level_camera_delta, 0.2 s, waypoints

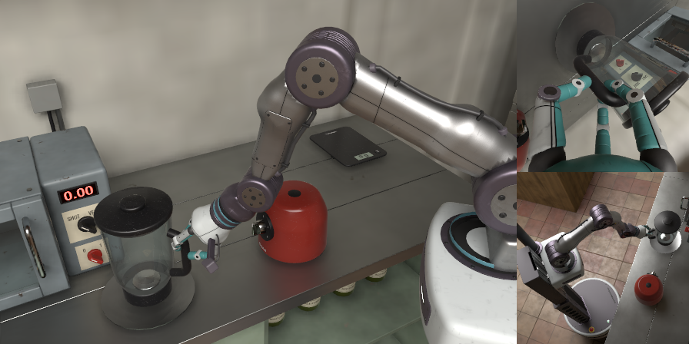R -144 600 674, -64 74 21, -67 -67 32, 14, tips 0 -24 121, 7 4 123, -7 4 124. Camera 779, 0 54 84, 100 0 0

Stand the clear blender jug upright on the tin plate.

R500503500501500503506t500522491i472486474m529484472
